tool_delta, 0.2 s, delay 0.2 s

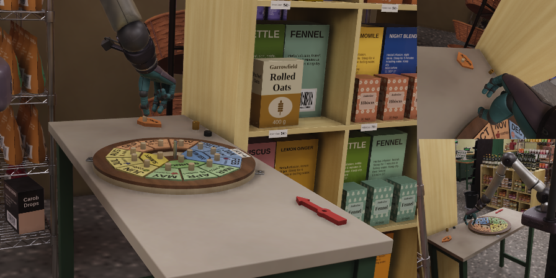R -132 348 1564, -3 100 5, 52 -3 86, 31, tips 15 24 124, 24 70 125, 6 70 125, -10 40 66, -21 39 60. Base. Camera 437, 1 26 97, 100 -5 0

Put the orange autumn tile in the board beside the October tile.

R578587509499494578501t500500500i500501500m500501500r500500499l500500500 B500500500
